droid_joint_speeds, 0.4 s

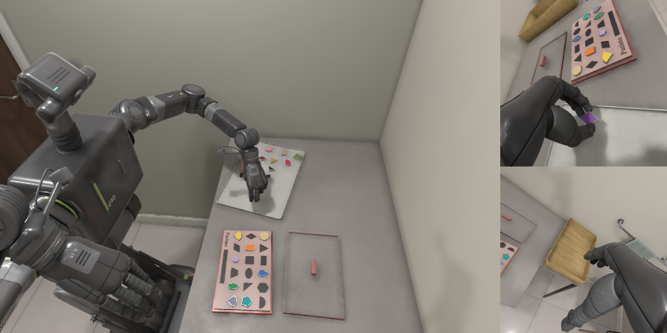R joints 126 74 -66 116 -81 110 -137, 312 -339 498, 0 0 -100, 100 0 0, 96, tips 15 -12 123, 21 106 124, 4 106 125, -13 107 122, -28 104 102. L joints 40 66 -55 107 90 -52 -36, 402 257 65, 0 0 -100, -44 90 0, 16, tips 15 -30 124, 24 -61 126, 6 -61 125, -10 -41 57, -22 -41 52. Torso joints 346. Base. Camera 590 -538 1019, -17 70 -70, 98 19 -4

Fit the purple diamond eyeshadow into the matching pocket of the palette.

[0.00, 0.00, 0.00, 0.00, 0.00, 0.00, 0.00, 0.00, 0.000, 0.000, 0.000, 0.000, 0.000, 0.000, 0.000, 0.000, 0.000, 0.000, 0.000, 0.000, 0.000, 0.000, 0.000, 0.12, -0.52, -0.13, 0.15, -0.89, -0.13, 1.12, 0.98, 0.000, 0.000, 0.000, 0.000, 0.000, 0.000, 0.000, 0.000, 0.000, -0.002, -0.002, -0.001, 0.000, 0.000, 0.000, 0.000, 0.000, 0.000, 0.000]
